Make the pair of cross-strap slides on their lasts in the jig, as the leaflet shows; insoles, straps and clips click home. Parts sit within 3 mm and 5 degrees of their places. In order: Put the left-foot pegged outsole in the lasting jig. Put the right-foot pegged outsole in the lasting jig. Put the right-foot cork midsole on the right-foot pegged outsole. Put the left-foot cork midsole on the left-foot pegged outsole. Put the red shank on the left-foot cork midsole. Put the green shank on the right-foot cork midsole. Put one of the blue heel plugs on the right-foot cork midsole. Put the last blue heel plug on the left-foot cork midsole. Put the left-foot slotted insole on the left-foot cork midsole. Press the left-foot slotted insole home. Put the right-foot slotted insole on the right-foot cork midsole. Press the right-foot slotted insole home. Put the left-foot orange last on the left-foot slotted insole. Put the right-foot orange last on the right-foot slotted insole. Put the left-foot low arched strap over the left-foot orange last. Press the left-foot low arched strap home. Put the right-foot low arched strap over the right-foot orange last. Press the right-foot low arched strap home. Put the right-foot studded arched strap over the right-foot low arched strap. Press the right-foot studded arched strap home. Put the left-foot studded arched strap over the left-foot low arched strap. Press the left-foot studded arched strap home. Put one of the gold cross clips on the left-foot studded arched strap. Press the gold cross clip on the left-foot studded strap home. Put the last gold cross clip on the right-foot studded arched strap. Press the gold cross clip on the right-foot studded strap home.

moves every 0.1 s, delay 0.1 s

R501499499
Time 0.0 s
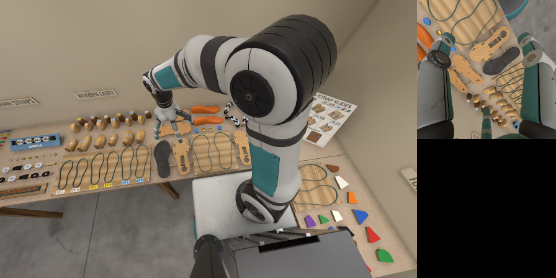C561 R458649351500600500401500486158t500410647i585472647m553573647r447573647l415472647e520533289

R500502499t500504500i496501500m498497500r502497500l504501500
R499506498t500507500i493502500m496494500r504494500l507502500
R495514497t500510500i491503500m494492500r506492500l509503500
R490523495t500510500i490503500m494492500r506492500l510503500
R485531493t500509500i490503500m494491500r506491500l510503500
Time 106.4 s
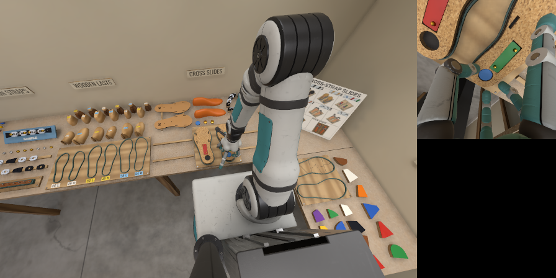C561 R528700343500600500599500483046t500469646i608465633m518525646r482526647l392465634e533540313

R478486528t500505499i504498496m498496499r502496499l496499496
R471491538500498500500t500516493i501499499m492488494r508488494l498500498
R466497545500498500500t500501500i504499496m499500500r500499500l495499496
R464500547500497500500t500507497i502499498m496494497r505494497l497499497
R464499547500497501500t500492504i504499496m504505503r497505503
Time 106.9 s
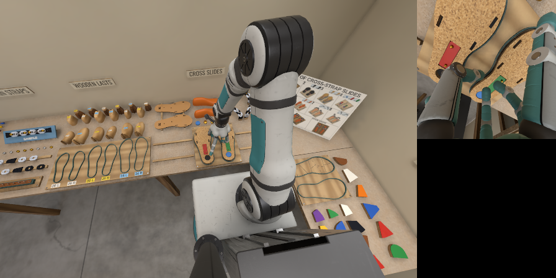C561 R513695362501600500599499487028t500479644i609465633m513518644r487518644l392465634e528542315

R464499547500497501500i503499498l496499496
R464499548501497501500i504499496
R464500547501497501500l495498495
R466502545
R471508539501498500500l498499498
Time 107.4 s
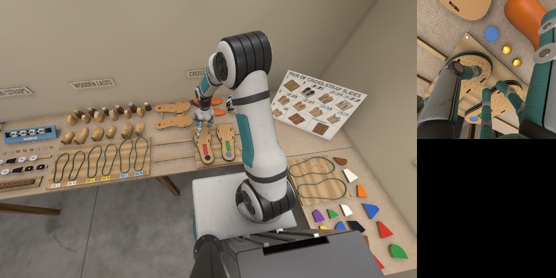C561 R493696389500600500600500492038t500473647i612464630m516522646r484521646l391465633e518554327

R477515531
R485522520
R492525511
R497520504l496499496
R500512501
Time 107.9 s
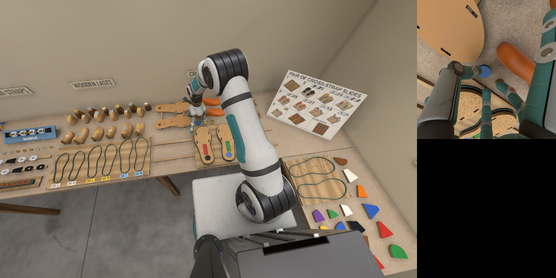C561 R483707401501600500600499494038t500473647i613464629m516522646r484522646l392465633e511568336

hold
hold
hold
hold
R500502498
R500505497
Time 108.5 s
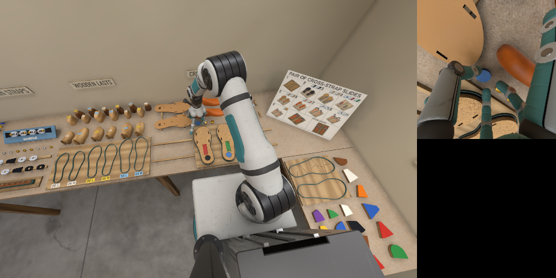C561 R483709402500600500600500494038t500473647i613464629m516522646r484522646l392465633e511571338

R500507498
R501507499
R501507500
R502505500
R502503500
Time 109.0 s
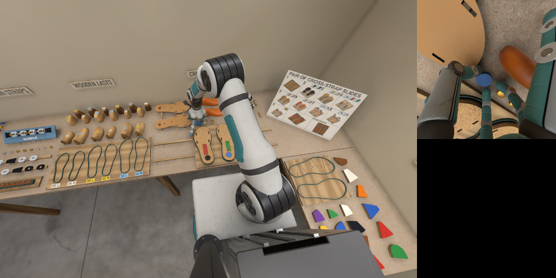C561 R483713401500600500600500494038t500473646i613464629m516522646r484522646l392465633e510573339

hold
hold
R501502498t500503500m498498500r502498500l495498496
R500502497t500504500m497497500r503497500
R499502497t500504500
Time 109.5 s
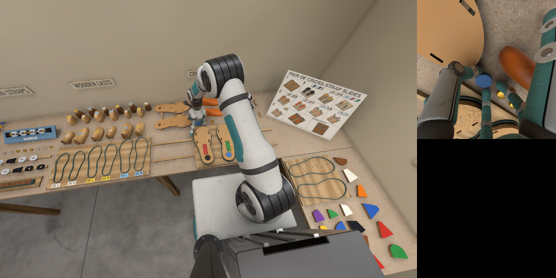C561 R483713402500600500600500494036t500474646i613464629m516521646r485521646l390464632e510574340

R499502497t500504500m497497500r502496500
R500502497t500502500m498496500r500498500
Rt500499500m498496500r499500500
Rm498496500
Rm499498500
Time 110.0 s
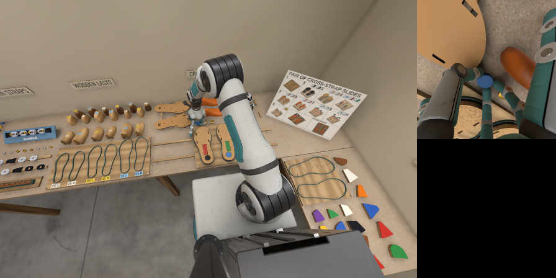C561 R482713401500600501600500494029t500477646i613464629m512516646r487520646l387463629e509573339

Rt500503499i499500501m499499499r501498499l501500501
Rt500506498i495501504m499498499r502496499l506502505
Ri494502505
Rt500504499i494502505m498498499l506502505
R501500498i494502505l506502505
R501496498i494502504l506502505
R501488497i494502504l506502504
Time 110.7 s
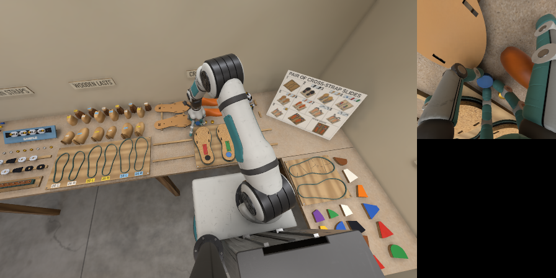C561 R482713401500600500600500494027t500478646i606466635m512516646r487519646l394465635e509573339

R502474495t500505498i494502504m498497498r502496498l506502504
R503464492
R505465485i496501503m498497499l505502503
R507472477i496501503
R509482468
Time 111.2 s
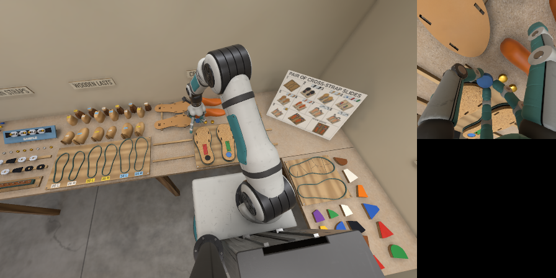C561 R483700397500600501600500494027t500478646i598468640m511516646r487519646l402468640e512563333

R511491461
R512497456
R513499453
R513500452
R513500452
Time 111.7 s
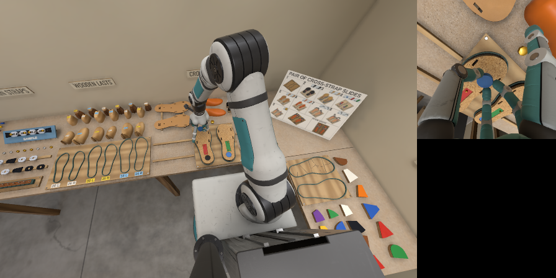C561 R488695376500600501600500494027t500478646i595469642m511516646r487519646l405469642e515550321

R514502452
R514505452
R513510455
R512513458
R510514465
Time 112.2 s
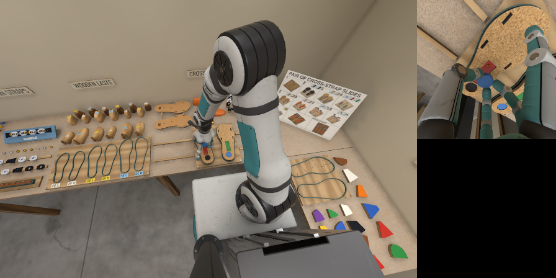C561 R495698350500600501600500494027t500478646i595469642m511516646r487519646l405469642e516543312

R508512472
R506509481
R504505489
R502501495
hold
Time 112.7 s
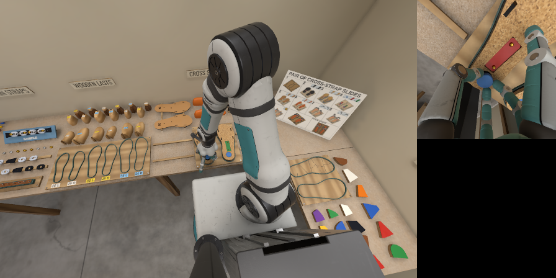C561 R498704337500600501600500494027t500478646i595469642m511516646r487519646l405469642e514544312

R501499499
hold
R501500499r503497498
R501501499
R501503499
R501504500
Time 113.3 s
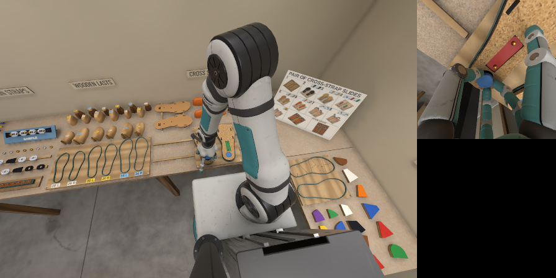C561 R498705337500600500600500494027t500478646i595469642m512516647r487519646l405469642e514544312

R501504500t500503499i502500499m499498499r502497499l499499499
R501502499i503499498l497499498
R501500499500499501500i504499497l496499498
Rl496499498
R501500500500500500500
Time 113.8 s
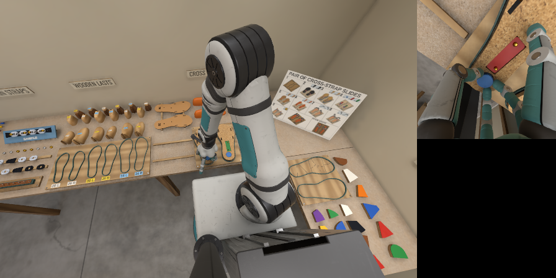C561 R498706337500600500600500495027t500478647i598468640m512516646r487519646l401468640e513545313

hold
hold
R501499499t500503499m499499499r501498499
Rt500501500r500499500
Rt500499500m500501500r500501500
Rr500501500
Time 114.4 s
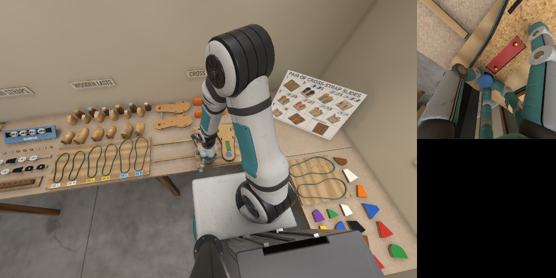C561 R498706337500600500600500494028t500478647i599468639m512516646r487520647l400468639e513545313

R501498499t500499500m501501500r499501500
Rt500499500m501501500r499501500
R501495500t500497500i504499498m503504500r498502500l496499498
R501492500t500493500i508497494m505507500r496505500l492497494
R501490499t500491500i509497493m506509500r494507500l491497493
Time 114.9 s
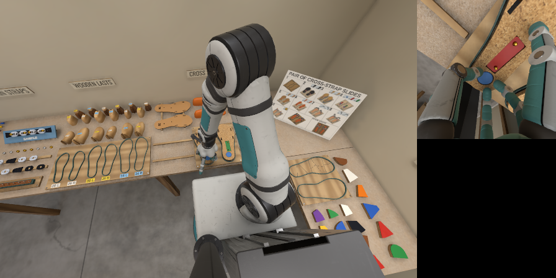C561 R498705337500600500600500494032t500476647i600467639m513518646r486521647l399467639e514544313

R501490499i508497493r495505500l495498496
R501494499i506498495m503504500r497502500
Ri504499497l496499497
Ri503499498l496499496
hold
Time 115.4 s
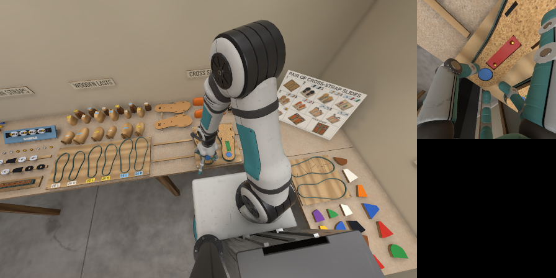C561 R498702337500600500600500494050t500467647i612464630m519527646r481527647l390464632e515542310

Rl497499497
R501497499l498499498
R501496499
R501495499l496499496
R501495499
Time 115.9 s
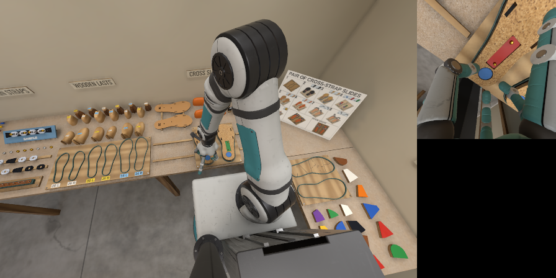C561 R498701337500600500600500494050t500467647i613463629m519527646r480527647l390464632e516542309

hold
hold
hold
B503503500
B512510500
B522519500
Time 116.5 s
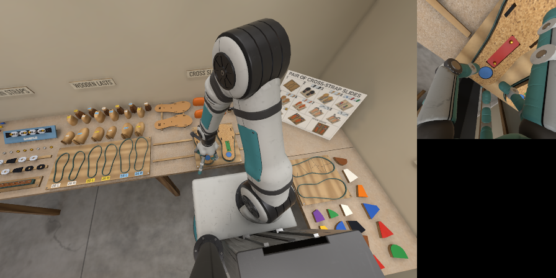C561 R498700337500600500600500494050t500467647i613463629m519527646r480527647l390464632e516541308

B526522500
B521518500
hold
R505498497
hold
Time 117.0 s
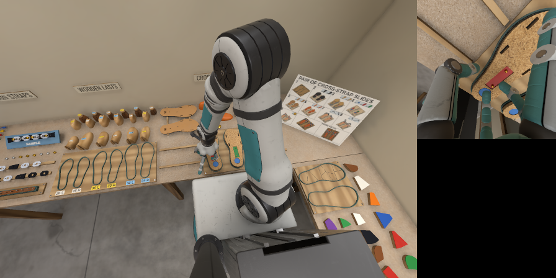C561 R499700336500600500600500494050t500467647i613463629m519527646r480527647l390464632e518541306

hold
hold
hold
hold
hold
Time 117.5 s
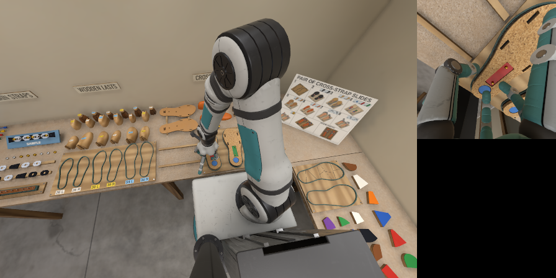C561 R498700337500600500600500494050t500467647i613463629m519527646r480527647l390464632e516541308

R501499500500499500500
R497497504500496500500t500496500m502503500r498503500
R492495509500491500500t500493500m504506500r496506500
R484496517500483500500t500490500m506508500r494508500
R476498527500474500500t500489500m507509500r493509500
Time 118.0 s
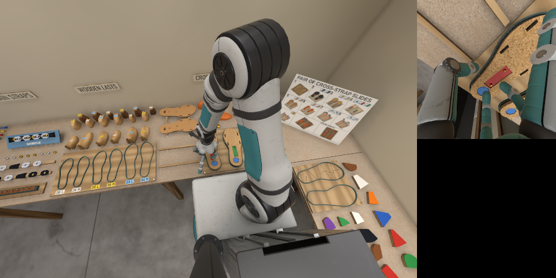C561 R496699339500600500600500501056t500464647i613463629m521529646r479529647l390464632e516541308

R469499536500464500500t500489500m507510500r493510500
R463499542500457501500t500489500m507510500r493510500
R461499544500454501500t500489500m507510500r493510500
R461499544501453500500t500489500m507510500r493510500
R461499544501453500500m505507500
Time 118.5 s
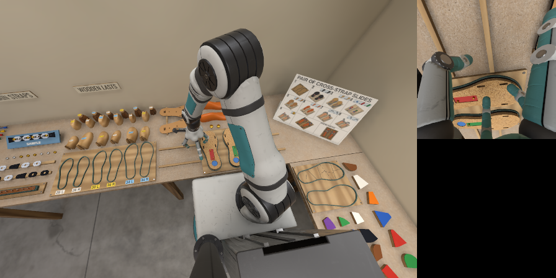C561 R479699359500600500576500565089t500447647i613463629m531543647r469543647l390464632e509549316

R460499544500453501500
R460501545500453501500
R462504543501455501500
R467511538501461501500
R473516531501469500500
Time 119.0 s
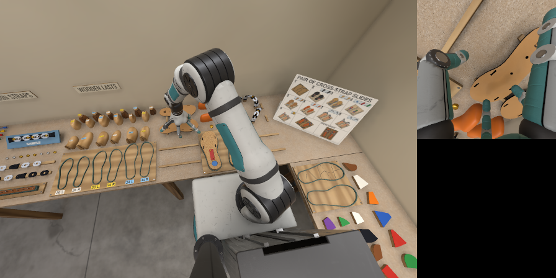C561 R457700384500600500497500600105t500439647i613463629m536549647r464549647l390464632e499564326

R481515521501479500500
R489510512501488501500
R496505505501494501500
hold
hold
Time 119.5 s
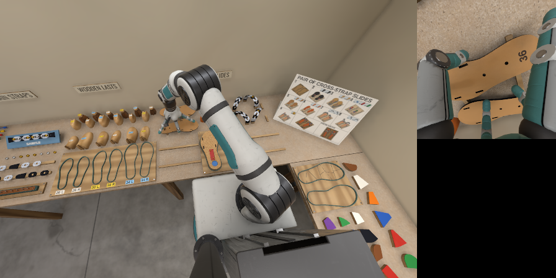C561 R448707394500600500462500592105t500439647i613463629m536549647r464549647l390464632e494577332

R501498499
hold
hold
hold
R501498499
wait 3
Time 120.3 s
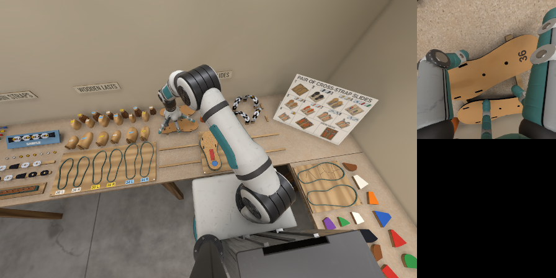C561 R447707394500600501462499592105t500439647i613463629m536549647r464549647l390464632e494577332

R501501498t500503500m498497500r502497500l498499498
R501504497t500505500m497496500r503496500
R501507498m497496500
R501509499t500505500m497496500r503496500
R501508499t500505500m497496500r503496500l498499498
R501506499t500505500m497496500r503496500
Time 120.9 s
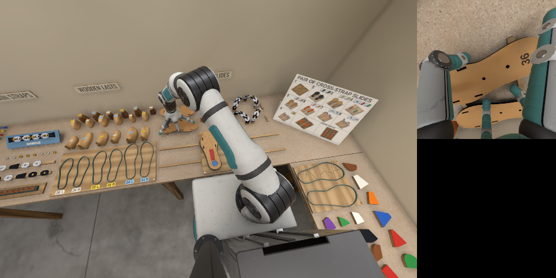C561 R447710394500600500462500592096t500444647i613463629m533545647r467546647l389464631e493579333

Rt500505500m497496500r503496500
Rt500506500m497496500r503496500
R501499499t500506500m497496500r503496500
Rt500501500m500499500r500499500
Rt500504498i499500501m498497499r502497499l500501500
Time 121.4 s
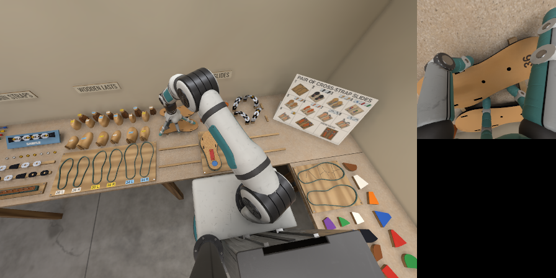C561 R447712394500600501462499592084t500451647i613463629m529541647r470541647l388464630e493580333

Rt500505498i496501504m498496499r502496499l503501503
Rt500506499i494502505r503495499l505502504
Ri494502505l504501504
R501497500i495502504l503501503
R501493500t500504499i495502504r502496499l505501503
R502486499499499500500i495502504m499497500l502501502
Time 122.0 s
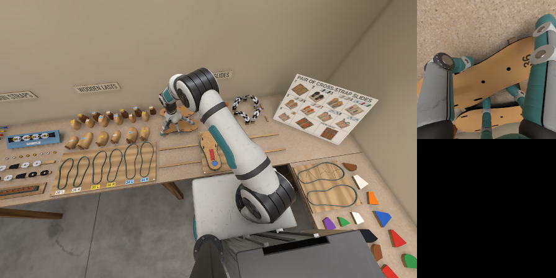C561 R447712394500600500462500592082t500452647i606465635m529540646r471541647l393466635e493580333

R506475495499496500500m499498500r501497499l500500499
R512466489500492500500i498501501r501497500
R521468481500486500500l496498497
R530475474500479500500t500503500i501500499
R539486467500471500500l495498496
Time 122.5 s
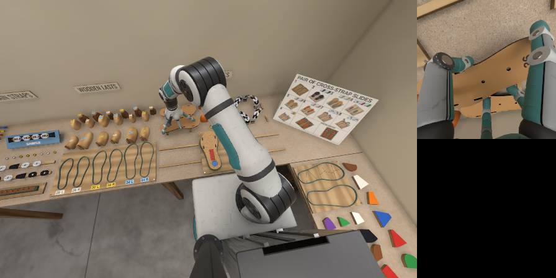C561 R452699389500600500450500587082t500452647i601467639m529540646r471541647l398467638e497568328

R545494462500465500500
R547499459499461499500t500504499i501499499
R547500459499459499500i501499499
R547501459500459500500r501497499
R547503459500459500500
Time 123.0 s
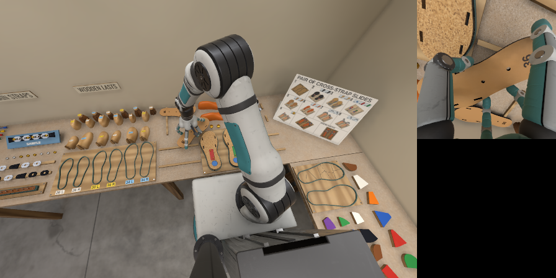C561 R475696369500600500407500537082t500452647i603467637m529540646r471541647l393465635e508551318

R545508461500462499500
R542512464499467499500
R534514470499475499500
R525513478500482499500
R516510486500489500500
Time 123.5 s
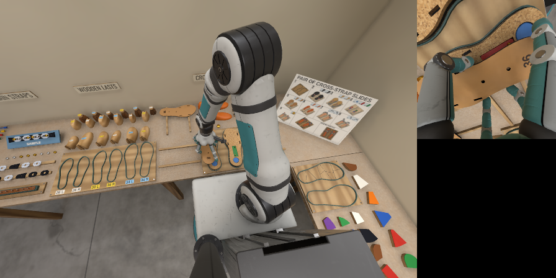C561 R497701349500600500404500474082t500452647i603466637m529540646r471541646l393465634e516545315

R508506493500495500500
hold
hold
R501499500
hold
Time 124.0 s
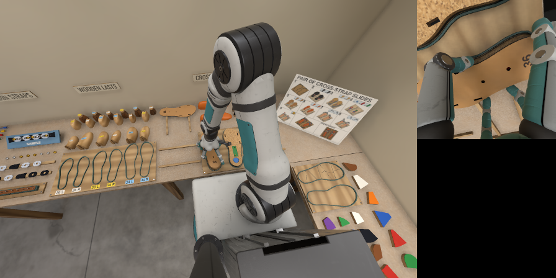C561 R502705346500600500407500463082t500452647i603466637m529540646r471541646l393465634e517546316

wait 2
R501500498
R501501498501500500500
R501502499
R501503499
R501503499
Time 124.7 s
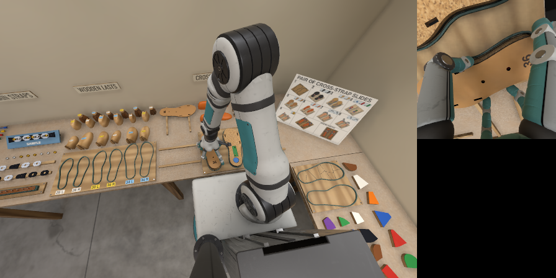C561 R502706346501600500407501464082t500452647i603466637m529540646r471541646l393465634e516546317

R501502499
R501501499i501500500m500498500r500497500
hold
hold
R501500500t500503500
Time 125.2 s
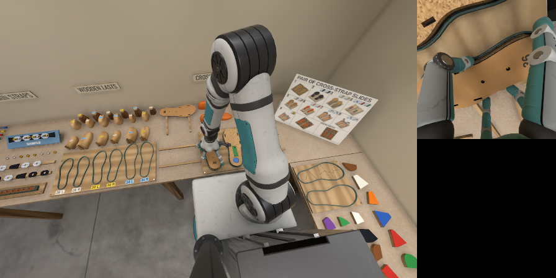C561 R502707345501600500407501464083t500452647i604466636m529540647r470541647l393465634e516547318

R501501500t500501500m500499500r500499500
Rt500499500m500501500r500501500
Rm501501500
Rt500499500m501501500r499501500
R502498499t500499500m501501500r499501500
R502493499t500497500m502503500r498503500
R501488499t500493500i503499498m504505500r496505500l498499498
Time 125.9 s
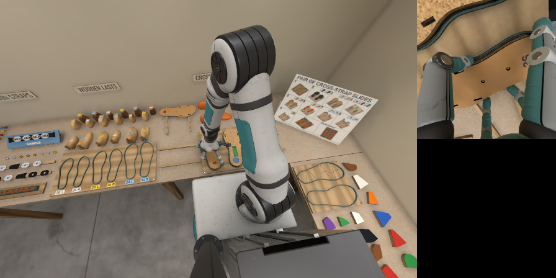C561 R502707345501600500407501464085t500450647i604466637m530541647r470542647l393465634e516547318

R498485496i506498495l496499497
R494485492i507498494r498502500l496499496
R486492485l496499496
R480499479499500501500i504499497l497499497
R480504480l497499498
